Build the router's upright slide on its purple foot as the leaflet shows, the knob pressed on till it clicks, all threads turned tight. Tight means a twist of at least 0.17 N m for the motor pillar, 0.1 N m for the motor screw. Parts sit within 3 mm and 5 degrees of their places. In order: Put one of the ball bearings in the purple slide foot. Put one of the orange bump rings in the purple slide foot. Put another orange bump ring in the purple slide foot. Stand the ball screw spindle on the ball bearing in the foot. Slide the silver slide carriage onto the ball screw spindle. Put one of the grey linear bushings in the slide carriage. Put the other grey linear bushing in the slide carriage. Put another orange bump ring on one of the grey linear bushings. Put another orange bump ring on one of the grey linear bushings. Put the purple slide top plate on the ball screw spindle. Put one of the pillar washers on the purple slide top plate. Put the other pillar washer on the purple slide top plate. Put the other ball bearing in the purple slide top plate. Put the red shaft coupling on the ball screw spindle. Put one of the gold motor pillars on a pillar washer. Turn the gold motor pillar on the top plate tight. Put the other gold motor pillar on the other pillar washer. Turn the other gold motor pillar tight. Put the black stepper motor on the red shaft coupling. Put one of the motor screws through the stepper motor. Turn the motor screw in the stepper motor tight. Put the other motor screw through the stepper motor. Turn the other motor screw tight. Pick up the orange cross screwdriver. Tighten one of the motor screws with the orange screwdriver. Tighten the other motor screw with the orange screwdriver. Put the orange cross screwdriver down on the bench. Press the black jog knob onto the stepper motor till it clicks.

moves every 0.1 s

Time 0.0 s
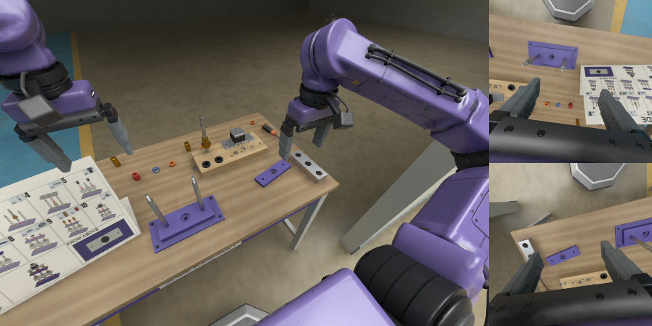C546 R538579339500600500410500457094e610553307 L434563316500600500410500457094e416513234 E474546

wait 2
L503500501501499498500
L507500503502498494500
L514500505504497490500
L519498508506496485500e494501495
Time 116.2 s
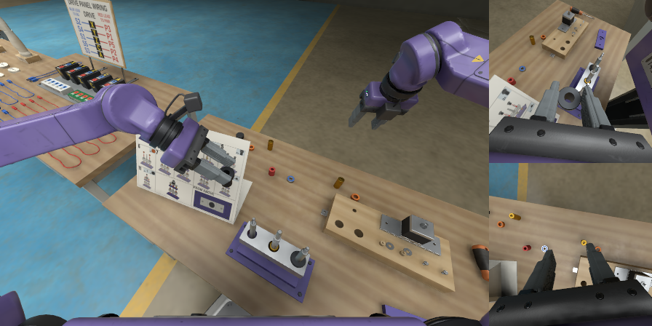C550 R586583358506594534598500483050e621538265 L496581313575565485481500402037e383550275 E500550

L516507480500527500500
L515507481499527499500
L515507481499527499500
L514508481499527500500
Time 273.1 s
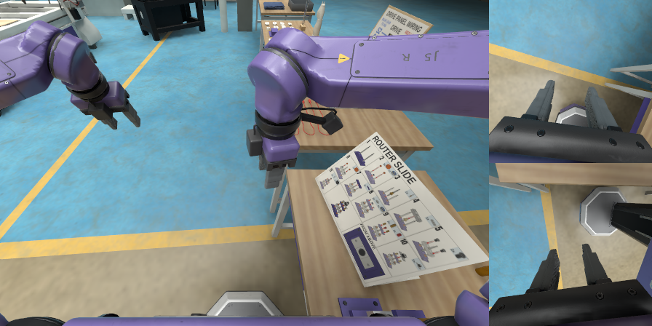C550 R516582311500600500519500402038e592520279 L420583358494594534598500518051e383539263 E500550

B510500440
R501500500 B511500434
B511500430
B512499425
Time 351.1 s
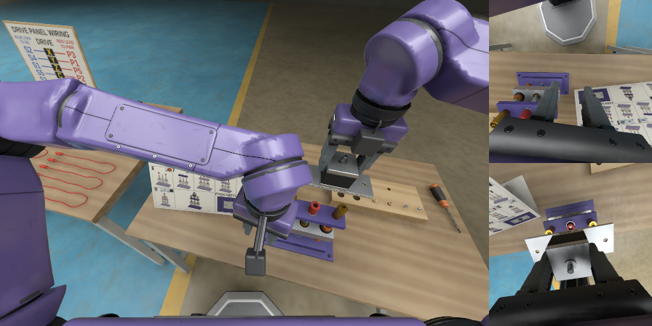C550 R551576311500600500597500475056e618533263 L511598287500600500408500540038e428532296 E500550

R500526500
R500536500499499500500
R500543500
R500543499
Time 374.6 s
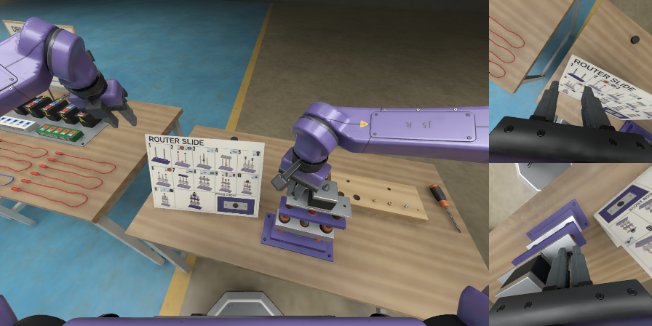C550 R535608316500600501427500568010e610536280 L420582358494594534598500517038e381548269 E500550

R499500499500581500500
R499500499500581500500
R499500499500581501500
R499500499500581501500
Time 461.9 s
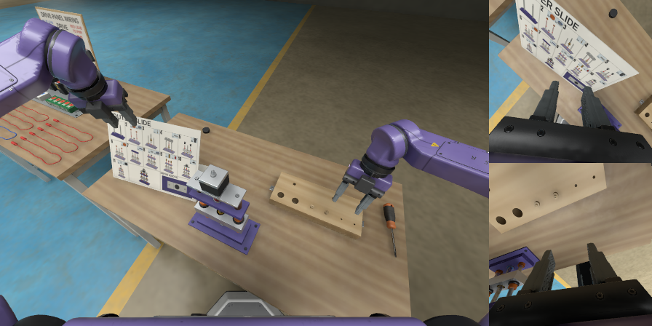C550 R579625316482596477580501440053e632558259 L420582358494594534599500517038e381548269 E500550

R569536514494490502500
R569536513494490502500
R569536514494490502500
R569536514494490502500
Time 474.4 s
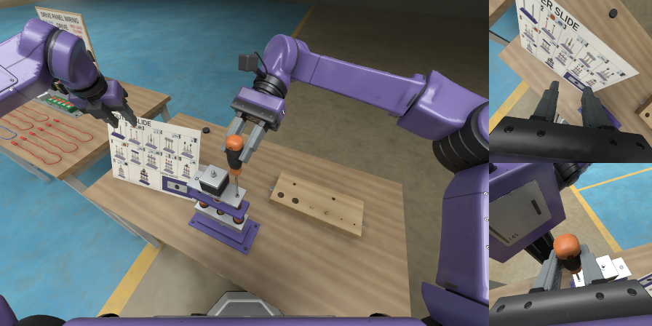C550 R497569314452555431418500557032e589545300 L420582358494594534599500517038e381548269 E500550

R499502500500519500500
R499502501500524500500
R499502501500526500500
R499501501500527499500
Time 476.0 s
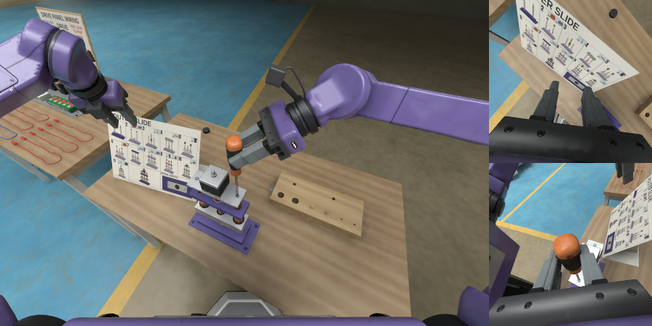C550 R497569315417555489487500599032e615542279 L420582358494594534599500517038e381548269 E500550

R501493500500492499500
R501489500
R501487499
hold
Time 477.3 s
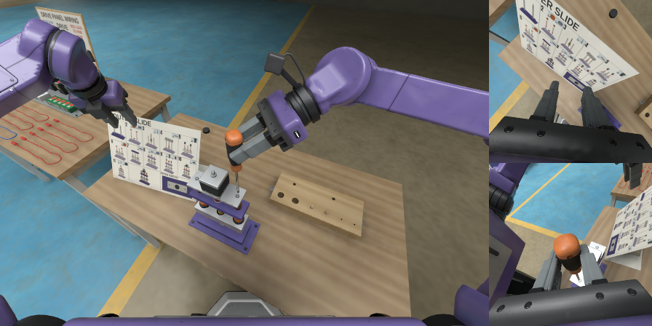C550 R497565314419556483480500598032e614543281 L420582358494594534599500517038e381548269 E500550

Re503529514
Re502531515
Re501530514
hold
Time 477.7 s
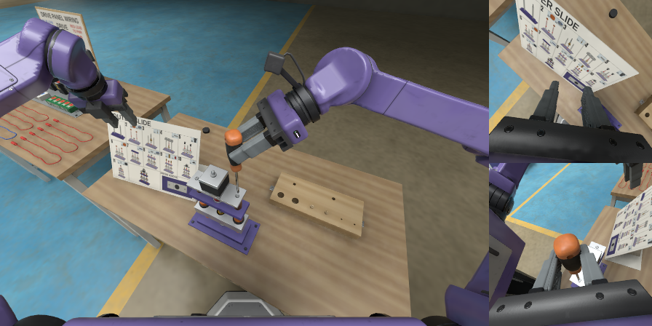C550 R497565314419556483480500598032e614551285 L420582358494594534599500517038e381548269 E500550

hold
hold
hold
hold
R499492500
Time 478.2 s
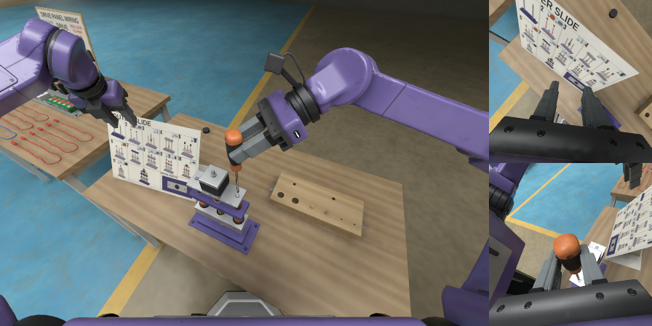C550 R497565315418555483480500598032e614554287 L420582358494594534599500517038e381548269 E500550

R498483502
R491468505500501500500
R482456508
R470450514500502500500
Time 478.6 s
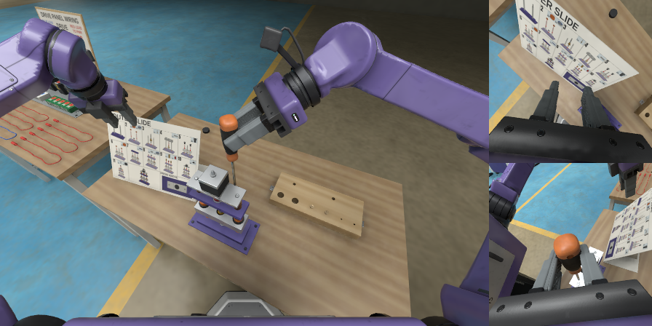C550 R494556316418556484480500598032e611551288 L420582358494594534599500517038e380548269 E500550

R459452519
R450469524500502501500
R446489526500502501500
R448514525500503501500
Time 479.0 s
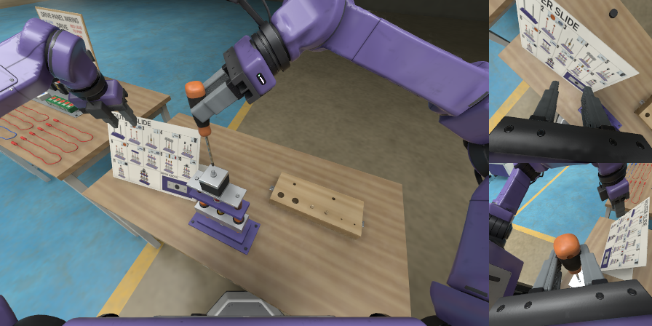C550 R480547323418556484482500598032e598544295 L420582358494594534599500517038e381548269 E500550

R454533523
R464544517500503501500
R475546512
R485541507
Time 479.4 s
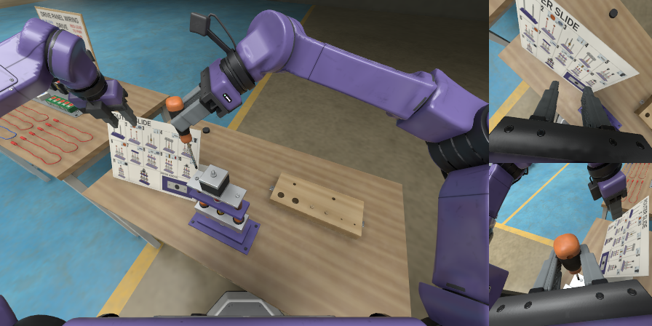C550 R470557328418555486484500599032e589546301 L420582358494594534599500517038e381548269 E500550

R493534504
R497522501
hold
hold
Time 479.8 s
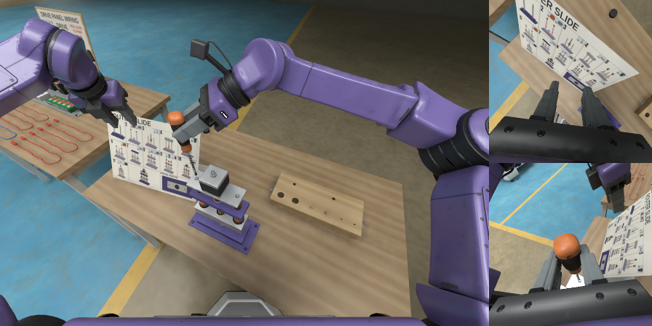C550 R467565329417555487484500599032e588550302 L420582358494594534599500517038e381548269 E500550

hold
hold
hold
R500502500
R500505500
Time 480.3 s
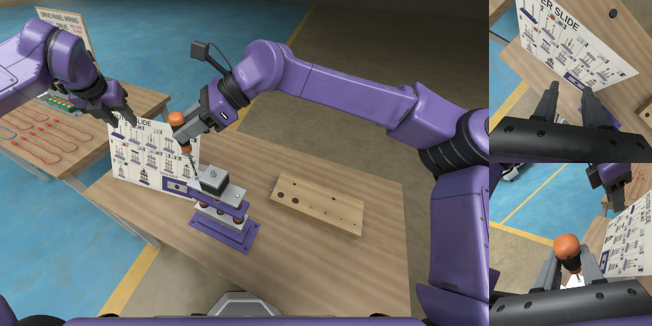C550 R467566329417555487484500599032e588550302 L420582358494594534599500517038e381548269 E500550

R500507500500500501500
R500508500
R501508499
R501506499
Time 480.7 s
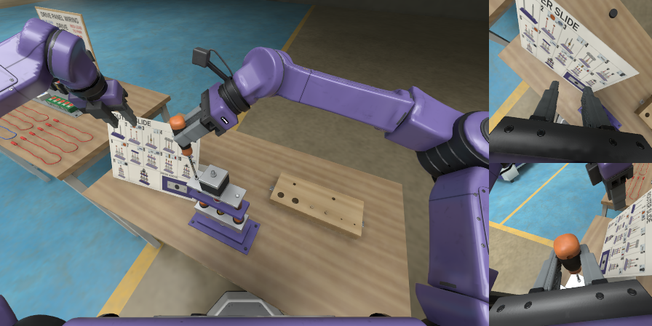C550 R467568329417554487484500599032e589552303 L420582358494594534599500517038e381548269 E500550

hold
R500503500
hold
hold
R500503500500504499500
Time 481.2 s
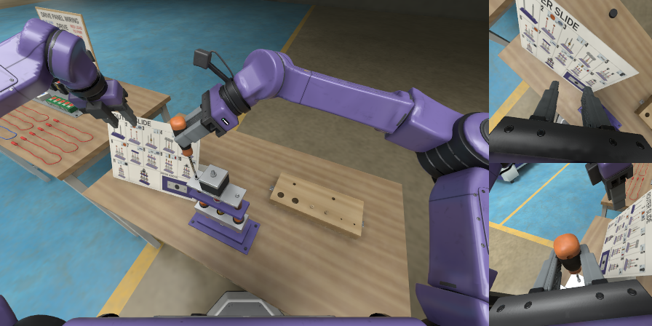C550 R467569329417554487485500599032e589552303 L420582358494594534599500517038e381548269 E500550

R500503500500508499500
R500503501500514499500
R500503501500519499500
R499502501500523499500e508466481
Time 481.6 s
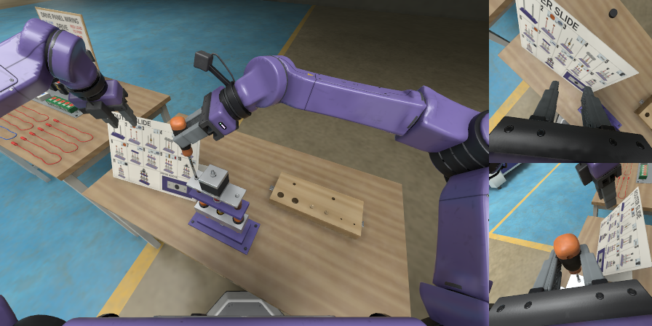C550 R467569329416553499498500600032e591550301 L420582358494594534599500517038e380548269 E500550

R499502502500526499500
R500502502500527499500
R500502501500528499500
R500502501500528499500
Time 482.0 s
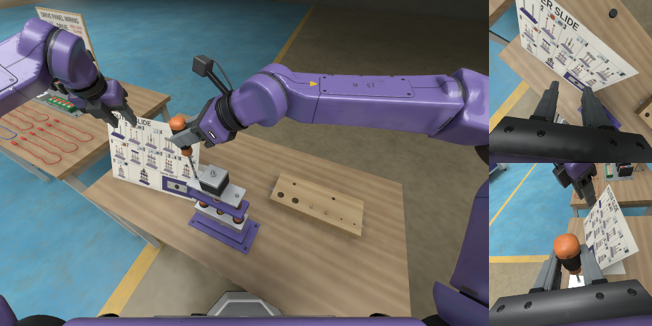C550 R467569330418553522525499597032e592536294 L420582358494594534599500517038e380548269 E500550

R500502501499528499500
R501502501499528499500
R501502501499527498500
R502502501499525498500e454450443
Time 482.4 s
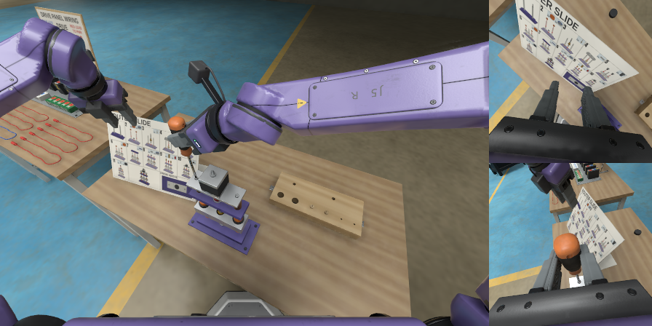C550 R467569330425553540547499588032e583516278 L420582358494594534599500517038e380548269 E500550

R502502501499522498500e463467457
R503502501498518499500
R503501501498514499500e486492488
R503501500498506499500e499501502
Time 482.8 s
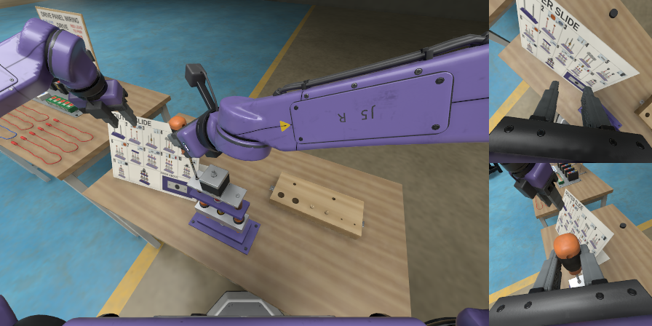C550 R468569330435553554564500577032e574508267 L420582358494594534599500517038e381548269 E500550

R502501499499499499500
R502498498499494499500e517512519
R502494498500493499500
R502490498
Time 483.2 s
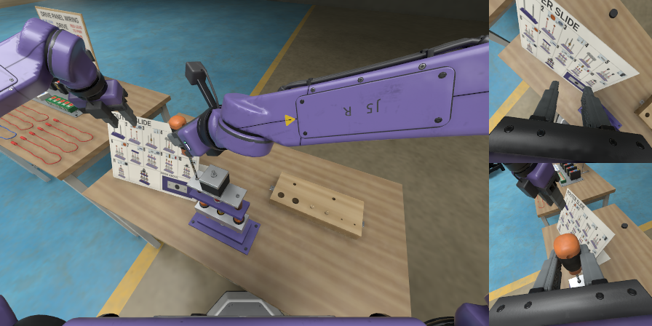C550 R468568330433554552561500579032e577510270 L420582358494594534599500517038e381548269 E500550

R501489499
R500490500500498500500
R499494500
hold
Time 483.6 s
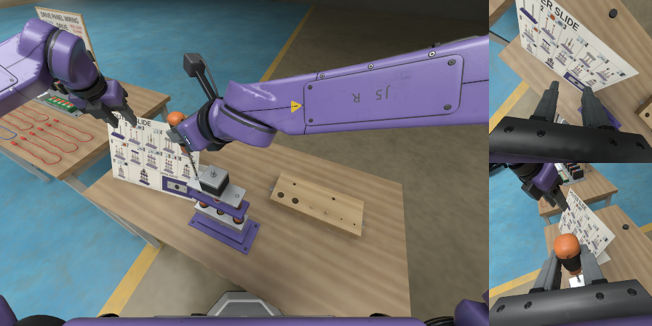C550 R468566330432554550559499581032e580512272 L420582358494594534599500517038e381548269 E500550

hold
hold
hold
R500492500499501499500
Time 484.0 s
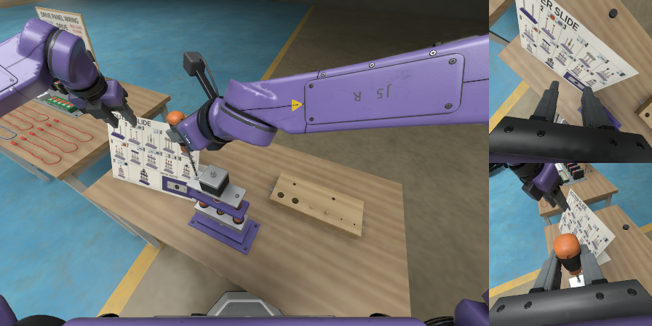C550 R468565330432554550559500581032e580512273 L420582358494594534599500517038e381548269 E500550

R500482500498503498500
R501465501496506496500
R504452501494508494500
R510444500492510491500
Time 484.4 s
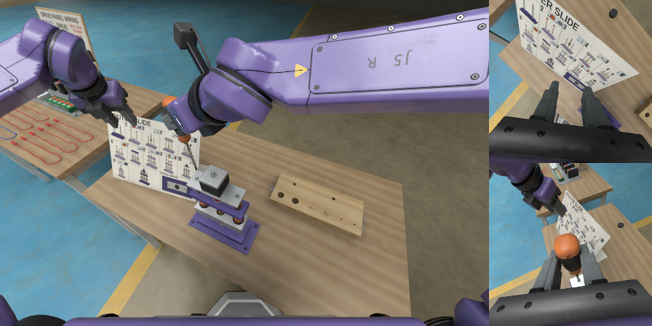C550 R468556331438559551564500577032e581512273 L420582358494594534599500517038e381548269 E500550

R517447499490511490500
R530464498488512489500
R542486498487512490500
R554511499486513491500
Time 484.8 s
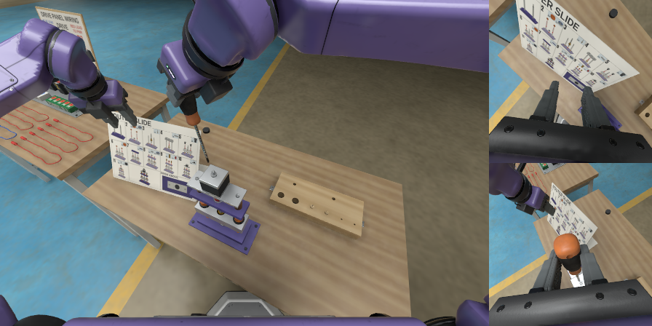C550 R477545330451571550572501569032e581511271 L420582358494594534599500517038e381548269 E500550

R562530500487513492500e531509496
R566542500487513492500e536513498
R567548500487512492500e537515498
R567551500487512492500
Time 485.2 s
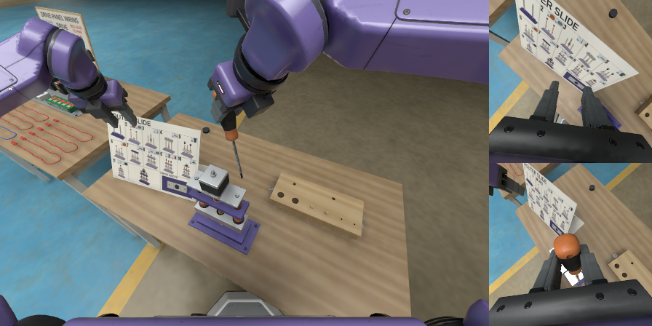C550 R496556330462581545581504559032e591514269 L420582358494594534599500517038e381548269 E500550

R567551500487512492500
R567551499487512492500
R567551498487512492500e534519496
R567551498487512492500e534524499
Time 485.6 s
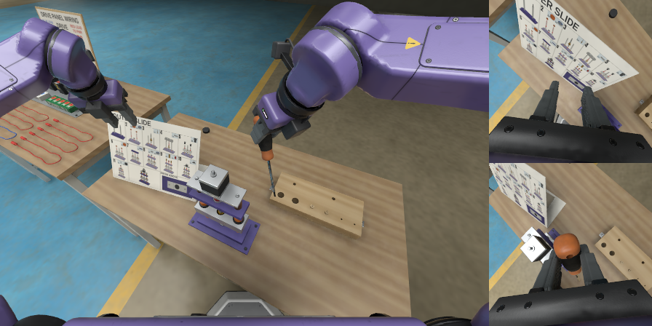C550 R515571330474589538587505548032e601519268 L420582358494594534599500517038e381548269 E500550

R567551498486512492500
R567551499487512492500
R567551498487512492500
R566551498487512492500
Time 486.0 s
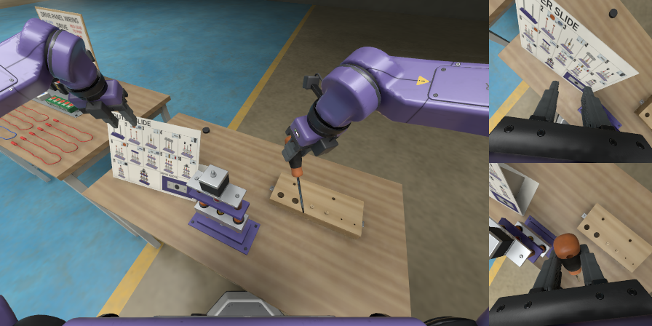C550 R535586330485595528593504537032e611526267 L420582358494594534599500517038e381548269 E500550

R566550497487512492500
R566550497486512493500
R566550497486512494500
R566550497486512495500
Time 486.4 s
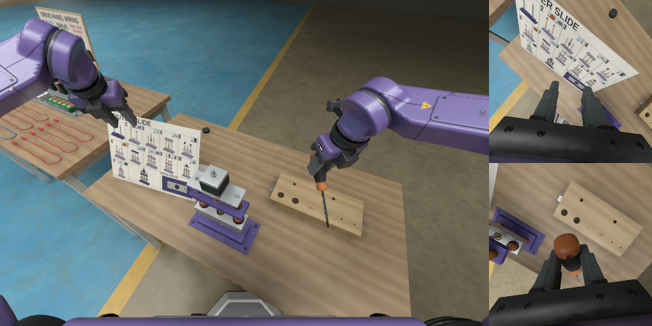C550 R554600329493599516597503525032e618533264 L420582358494594534599500517038e381548269 E500550

R566549497486512496500
R565549497486511498500
R564549497486511499500
R564550497485511499500
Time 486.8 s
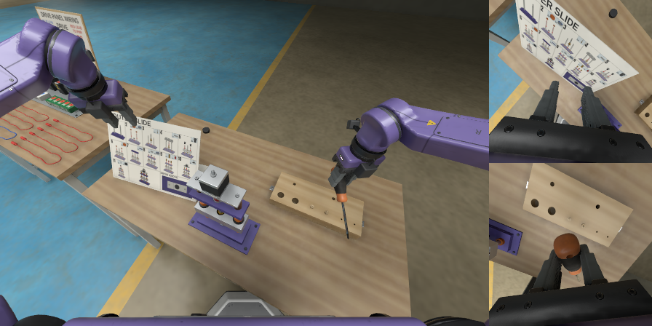C550 R573615329496600502599504514032e624541262 L420582358494594534599500517038e381548269 E500550

R564550497485512499500
R564549497485512499500
R564549496485512500500
R564548497486512500500
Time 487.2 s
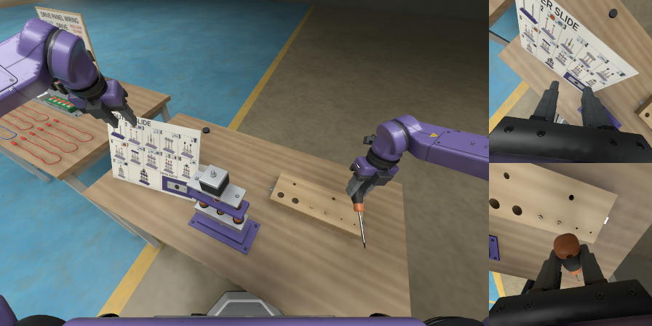C550 R592629328495599487600506501032e627547262 L420582358494594534599500517038e381548269 E500550

R564548497486512500500
R564548497486512500500
R564548497486511499500
R563547497486511499500
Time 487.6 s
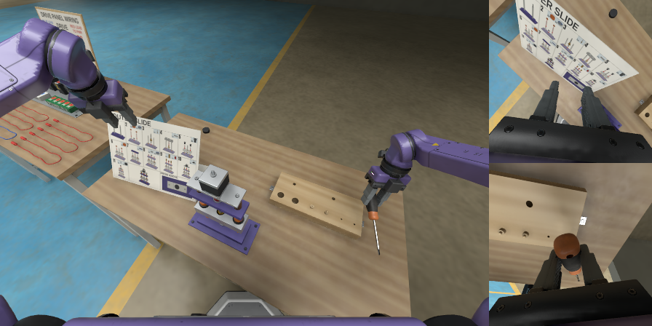C550 R611643327491596473599505488032e627552267 L420582358494594534599500517038e381548269 E500550

R563547497486511499500
R562547497486511500500
R561547497486511500500
R556545498487510500500
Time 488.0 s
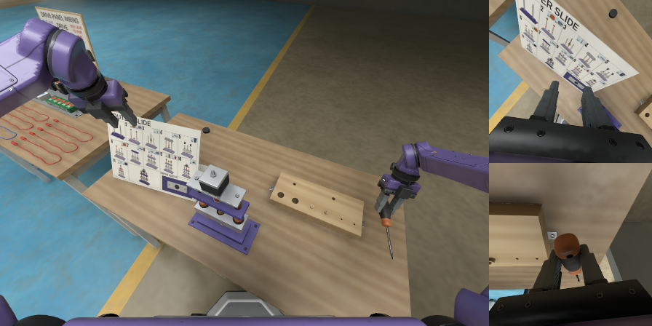C550 R629657326487591460597503475032e624560277 L420582358494594534599500517038e381548269 E500550

R549542499489509499500
R536536499492506499500
R524529500495504499500
R513519500
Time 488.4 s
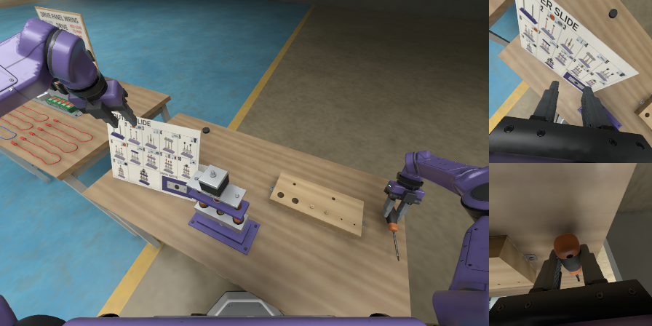C550 R640668326484587453595500469032e617575287 L420582358494594534599500517038e380548269 E500550

hold
R502504500
hold
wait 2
R500503500
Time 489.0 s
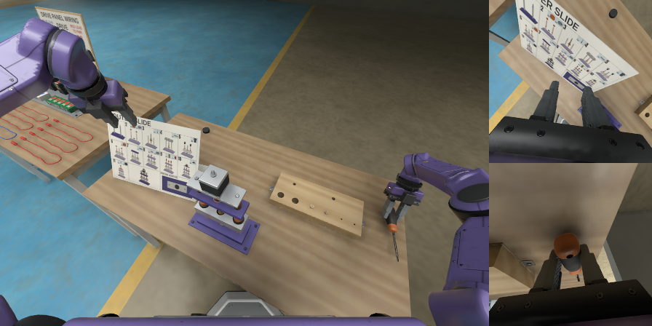C550 R641670326484587453595500468032e616579289 L420582358494594534599500517038e381548269 E500550

R500506500
R500509501
R500510501
hold
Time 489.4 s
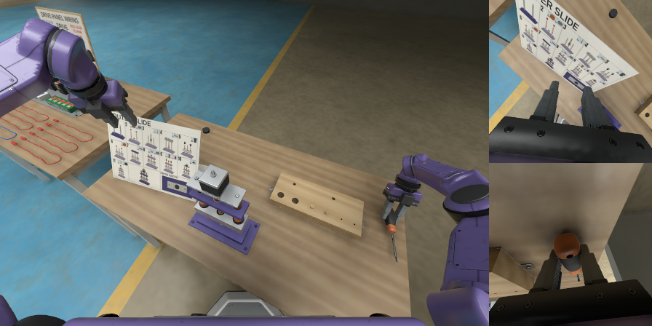C550 R642672326484586452595500468032e615581290 L420582358494594534599500517038e381548269 E500550

R500504501
hold
R500500500
hold
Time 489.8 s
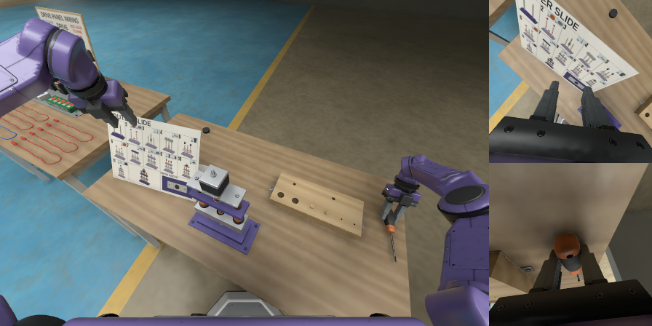C550 R642673327484587452595500468032e614583290 L420582358494594534599500517038e381548269 E500550

hold
R500500500500500501518
hold
hold
hold
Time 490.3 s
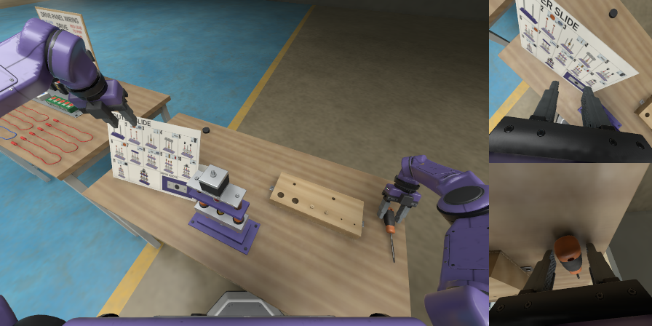C550 R642673326484586452595501468050e614583290 L420582358494594534599500517038e381548269 E500550

R500496500
R500488500
R499476500
R496462499
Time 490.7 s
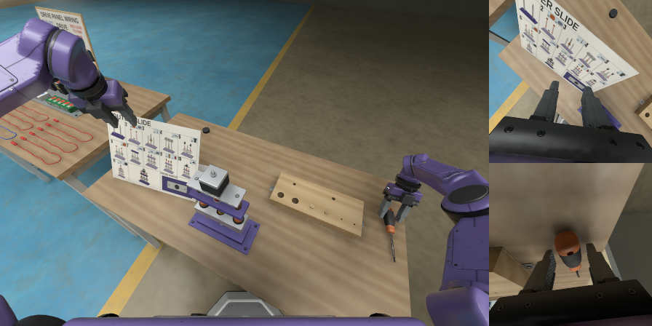C550 R642671326483586452595501468050e615581289 L420582358494594534599500517038e381548269 E500550

R487452498
R473445497
R458445496e513445477
R446447495e510449476
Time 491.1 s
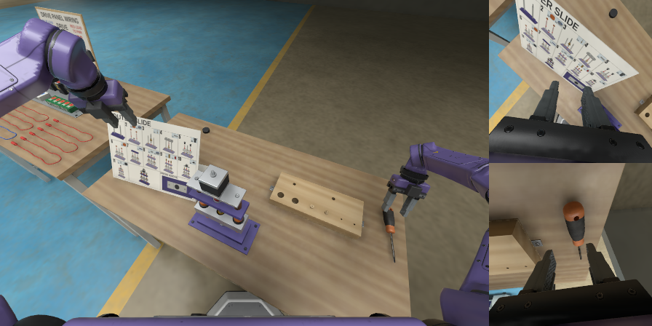C550 R636656326484587453595501468050e620566284 L420582358494594534599500517038e380548269 E500550

R440450493e506454477
R436452493
R435454493
R435454493
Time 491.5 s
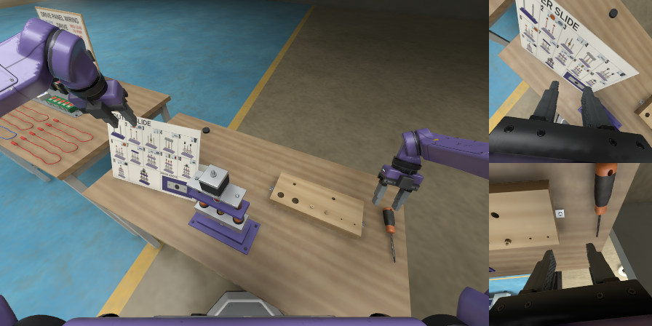C550 R618641325484587453595501468050e622553277 L420582358494594534599500517038e381548269 E500550

R435455493
R435455493
R434455493
R434454493
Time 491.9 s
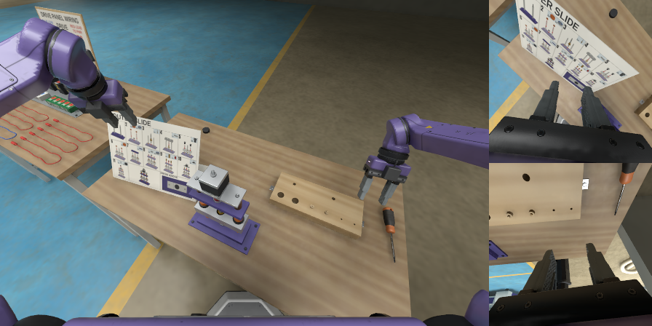C550 R599628323484587453595500468050e621545274 L420582358494594534599500517038e381548269 E500550

R434454493
R434454493
R434455494
R434455494
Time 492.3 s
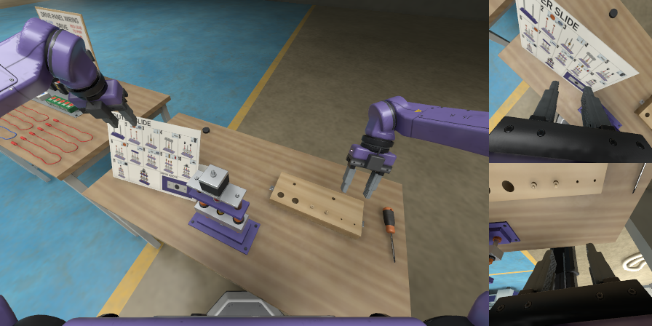C550 R579615321484587453595500469050e617539273 L420582358494594534599500517038e381548269 E500550

R434455494
R434455493
R434455493
R434455493
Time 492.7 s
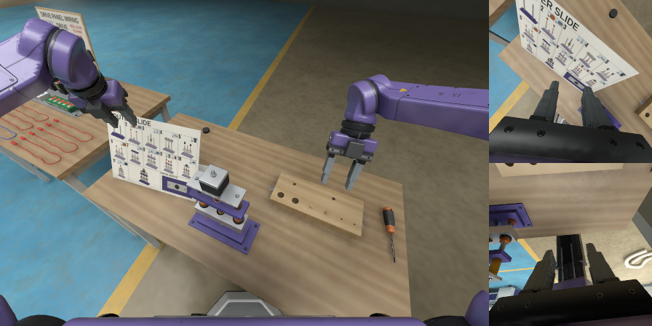C550 R560601319484587453595500469050e611533276 L420582358494594534599500517038e381548269 E500550

R436456494
R439458494
R447464495
R458472495
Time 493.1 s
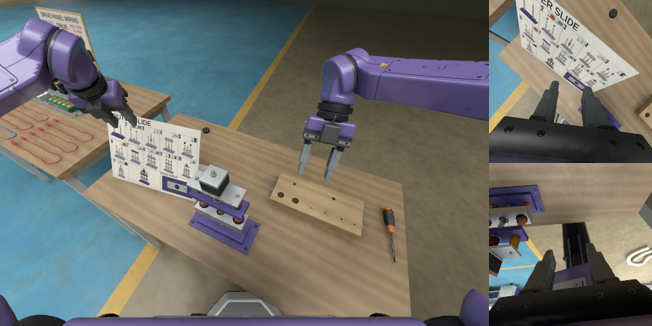C550 R542589318484587453595500469050e602527279 L420582358494594534599500517038e381548269 E500550

R471481497
R484489498
hold
hold
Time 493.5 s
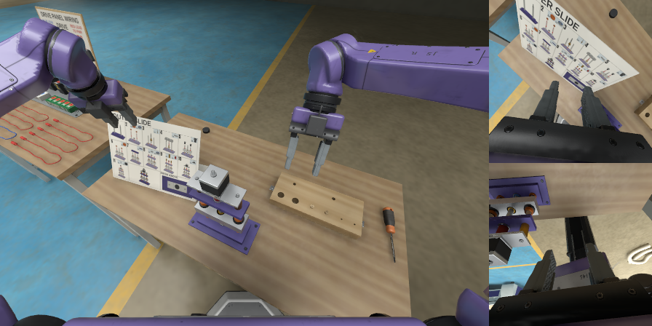C550 R535584317484586452595500468050e598525280 L420582358494594534599500517038e381548269 E500550

hold
hold
hold
B500500497
B500500492
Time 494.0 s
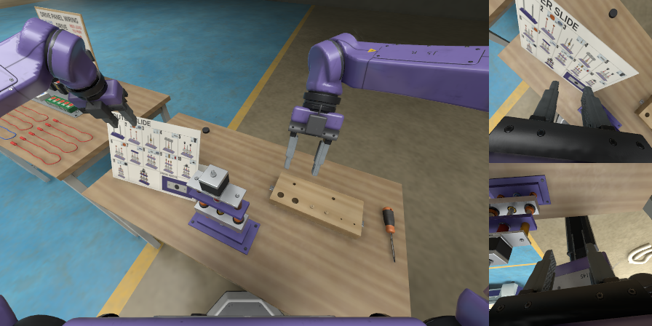C550 R534584317484586452595501468050e598526280 L420582358494594534599500517038e381548269 E500550

B500500485
B500500478
B500500471
L502500500 B500500465
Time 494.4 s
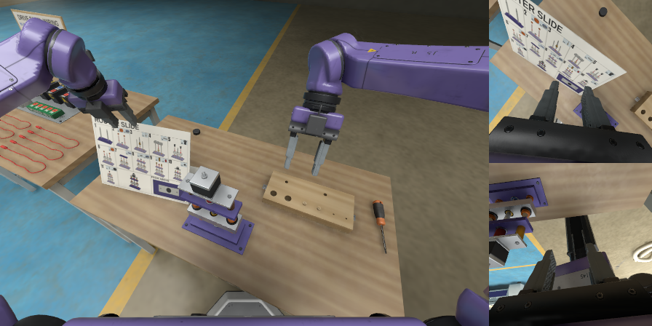C550 R534584317484586452595501468050e597526281 L420582358494594534599500517038e380548267 E500550

R501500500 B500500460
B500500455
B500500449
L501499501 B500500443
